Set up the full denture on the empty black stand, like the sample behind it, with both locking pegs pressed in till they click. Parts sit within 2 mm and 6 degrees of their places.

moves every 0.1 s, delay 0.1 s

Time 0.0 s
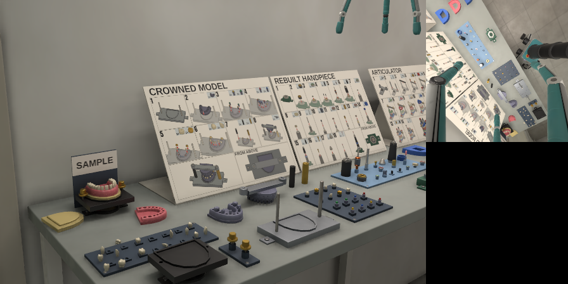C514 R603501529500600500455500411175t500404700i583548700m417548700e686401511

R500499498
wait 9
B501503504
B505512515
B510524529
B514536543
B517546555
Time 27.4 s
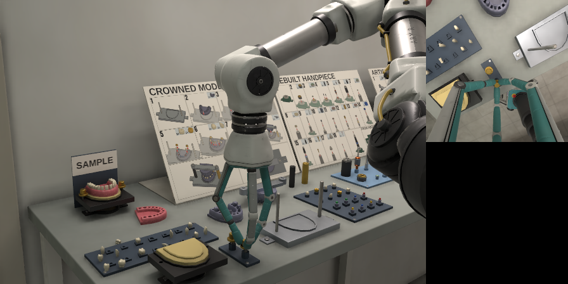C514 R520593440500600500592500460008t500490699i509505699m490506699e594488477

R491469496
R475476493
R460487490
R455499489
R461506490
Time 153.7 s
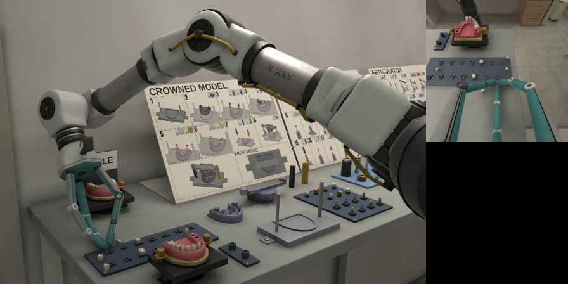C514 R454599447538577449408532480001t500492700i507505700m496502699e508506458

hold
hold
Rt500502500i498498500
Rt500501500i500501500
Rt500499500i501501500m499501500
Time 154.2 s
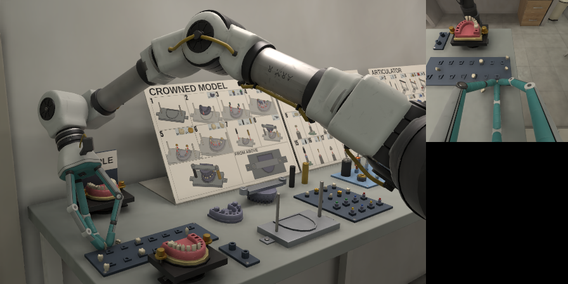C514 R454599447538577449408532480001t500491700i508505701m497501698e507507458

Rt500498499i501501499m498501500
Rt500498499i502501499m497502500
Rt500497500i503501500m496503501
Rt500496500i504502500m490506502
Rm488507502
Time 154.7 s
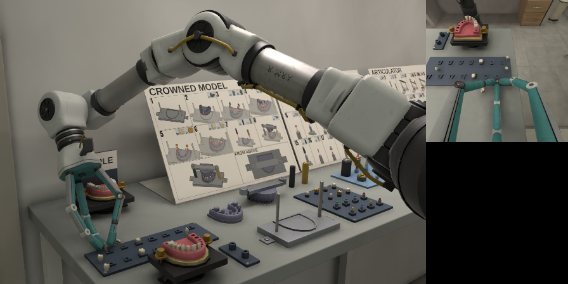C514 R454600447538577449408532480006t500488699i511507700m497502697e507507458

Ri501500500m486508503
Rm488507503
Rm492505503
Rm492505503
Rm491505503
Rm491506503
Rm490506504
Rm490507504
Rm489507504
R501497499m489507504
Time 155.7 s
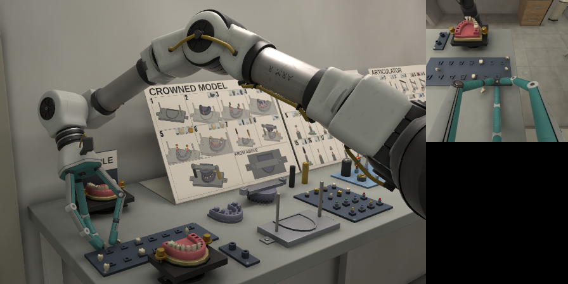C514 R454599447538577449407532480014t500485699i513507700m490506698e507507458

R501493499
R501490499m489507504
R502488499
hold
Rm498501500
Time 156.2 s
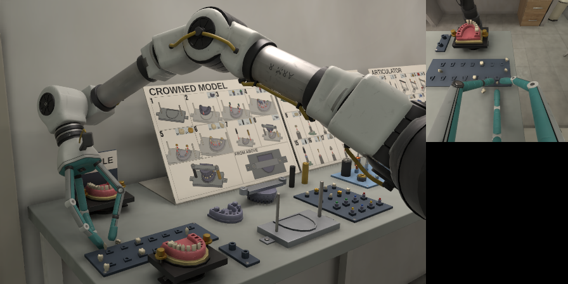C514 R454597447538577449407532480022t500485699i513507700m480512702e508505458

R502497499m506496498
Rm508495497
Rm507496498
hold
R502495498498494504500
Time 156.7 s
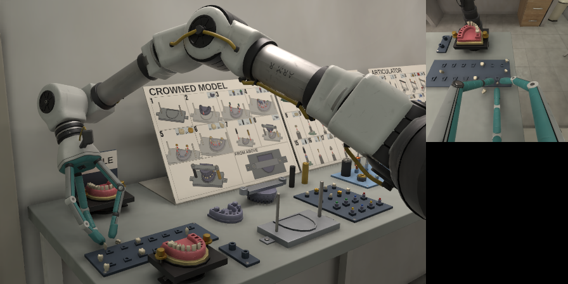C514 R454596447538577449408532480017t500485699i513507700m487508700e508505458

R502490497496485512500
R503487496494473521500
R504488496492462529500
R504492496491454532500
R504495495491450533500
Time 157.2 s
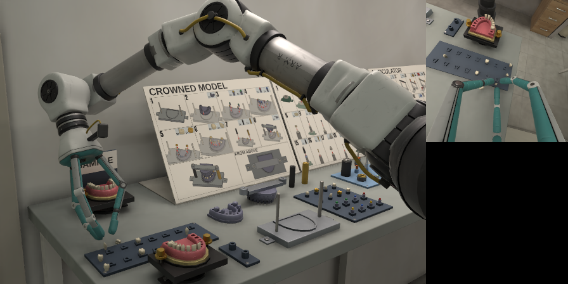C514 R454593447534582455414507449016t500485699i513507700m487507700e513500460

R504496495492448532500
R504496495493446531500
R504496495495444530500e521499516
R504496494496443528500e520502516
R504497494498442526500
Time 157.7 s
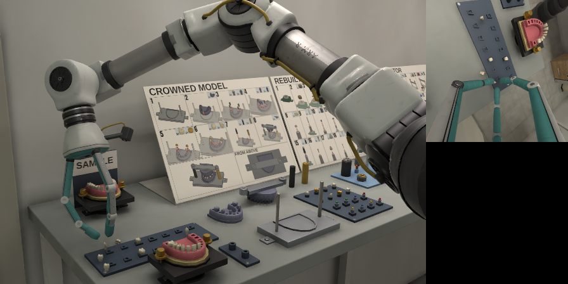C514 R455593446524592468480473406016t500485699i513507700m487507700e523496466

R504497494499441524500
R504497494500440522500
R504497495502439520500
R505498495503439518500
R504498495505438517500
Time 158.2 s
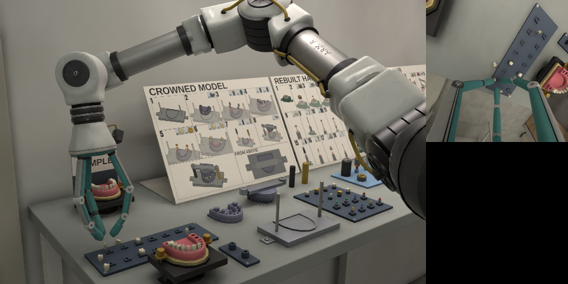C514 R455593445512598484566480427016t500485699i513507700m487507700e532496472

R504499494506438514500
R504499494508439512500
R504499495507450509500e507506507
R503499497505469505500e504507506
hold
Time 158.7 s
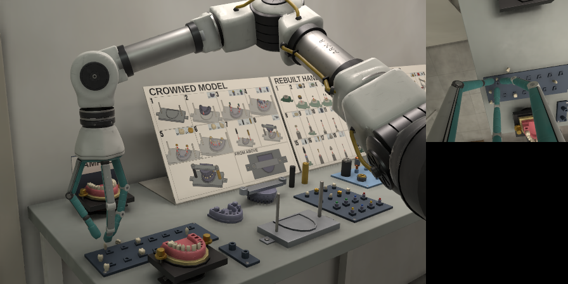C514 R456593444501600499600499501016t500485699i513507700m487507700e537496475

hold
hold
hold
R501503499500503500500
R501508499500505500500
R501511499
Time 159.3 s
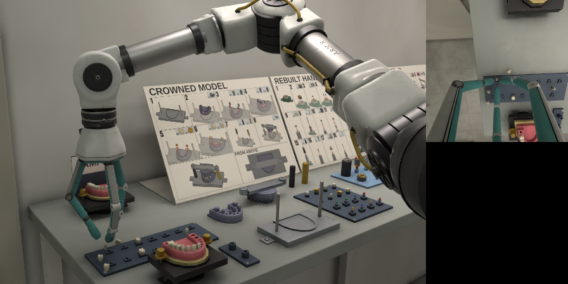C514 R456593444500600500600500507016t500485699i513507700m487507700e537497475

R501511499
R501508499
R501505499
R501502499
hold
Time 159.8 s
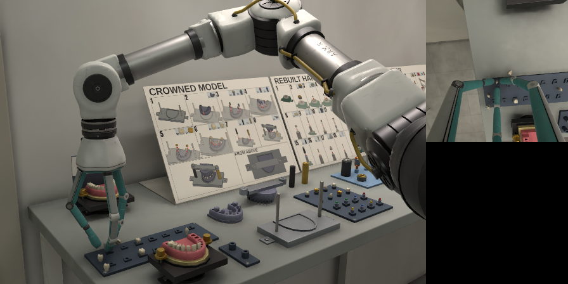C514 R456598444500600500600500503016t500485699i513507700m487507700e536498475

hold
R502499499
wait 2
R501499499t500505500i495497500m505497500
hold
Rt500505500i495497500m505497500
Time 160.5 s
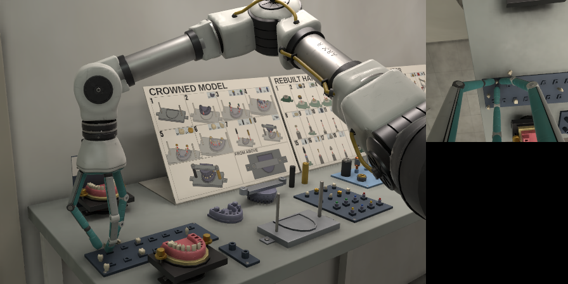C514 R456598444500600500600500503010t500488699i510506700m490506700e536498476

Rt500505500i495497500m505497500
Rt500500501i499499499m505498500
Rt500501500i498498499m501500500
Rt500504498i494496497m503499498
Rt500505498
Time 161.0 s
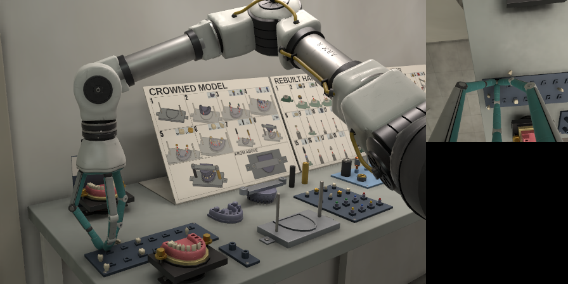C514 R456598444500600500600500503003t500491700i508505700m495503700e536498475

Ri494495498m504498498
Rm503498499
Rt500504499
hold
hold
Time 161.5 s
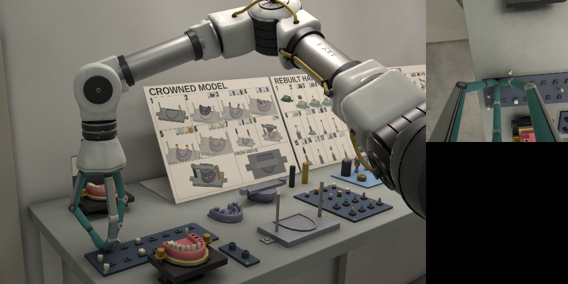C514 R456598444500600500600500503001t500492700i506505700m496502699e536498475

R501495499
R501490499
R501477499
R501465499
R501457499
R501457499
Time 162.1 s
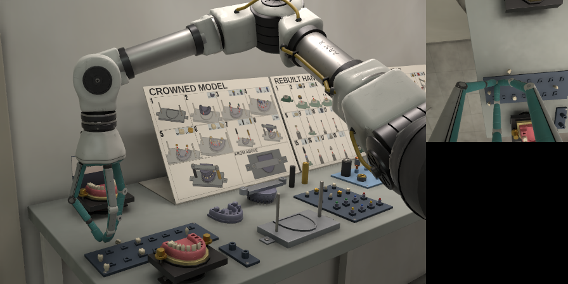C514 R456592444500600500600500503001t500492700i506505700m496502699e537496475

R501468499
Ri496494498m502499499
hold
hold
hold
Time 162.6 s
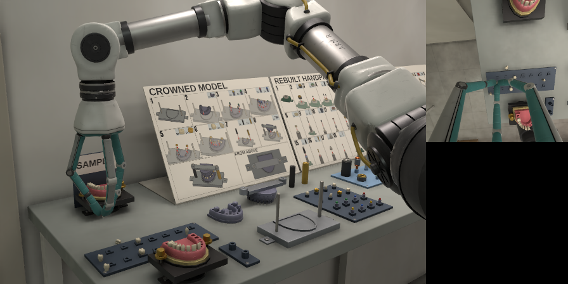C514 R456581444500600500600500503001t500492700i506504700m496502699e539493474

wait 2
Re499491494
Re500477485
Re499466476
Re497463471
Re496464468
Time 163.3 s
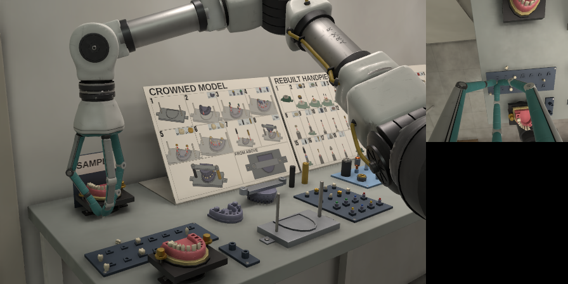C514 R456581444500600500600500503001t500492700i506504700m496502699e539486470

Re495467466
R501498499e494469465
Re492472463
Re492477467
hold
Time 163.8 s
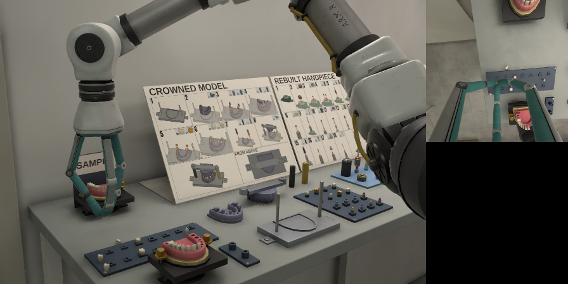C514 R456581444501600500600499503001t500492700i506504700m496502699e538471455

hold
hold
hold
hold
R514499494499481501500e513514527
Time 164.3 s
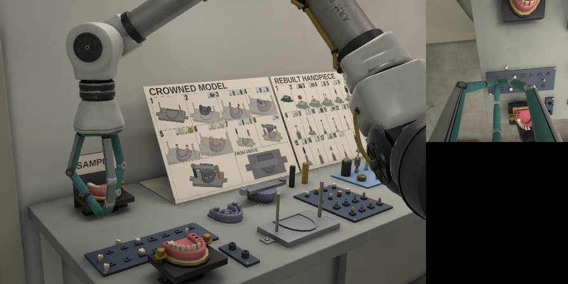C514 R456581444500600500600500503001t500492700i506504700m496502699e537467449

R527499489499462502500e528530552
R538498486499446503500e539540564
R540498486499441504500e538538555
R539498484500440504500e535533542
R539498483500440503500e532530534
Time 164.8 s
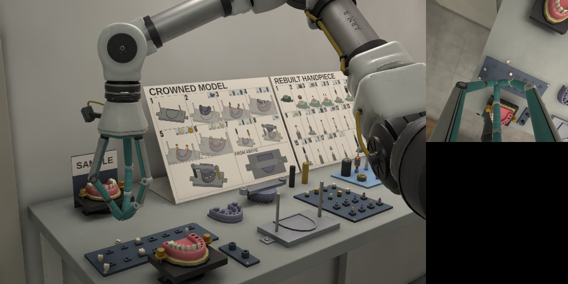C514 R467581440497600498581504559001t500492700i506504700m496502699e549476466

R540498483501440503500e531531531
R540499484501440504500e530534529
R540499484502440504500e530537529
R541499483502440504500e529540528
R540499483503440505500e527542525
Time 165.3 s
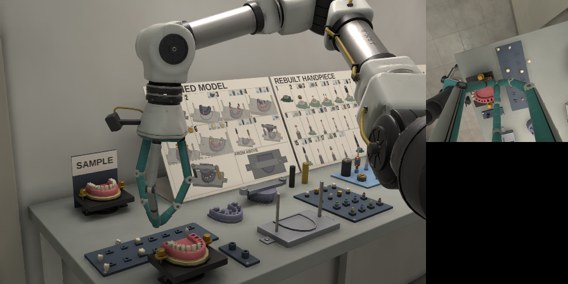C514 R483581433493600496507505600001t500492700i506504700m496502699e563489479

R540499483503441505500e526541522
R539500484503443505500e524539518
R536501485503447504500e521533514
R525506488503462503500
R514510491502478501500
